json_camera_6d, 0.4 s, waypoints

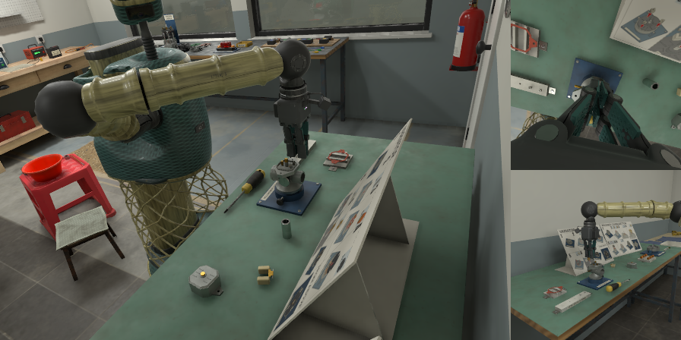R 109 -51 882, 13 85 52, -47 51 -72, 3. Camera 574, -13 -85 -51
{"arm": {"position": [0.109, -0.051, 0.882], "rotation": [0.871, 0.153, -0.466, -0.474, 0.509, -0.718], "gripper": 0.003}}

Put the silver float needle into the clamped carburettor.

{"arm": {"position": [0.109, -0.041, 0.887], "rotation": [0.865, 0.160, -0.476, -0.486, 0.509, -0.711], "gripper": 0.000}}
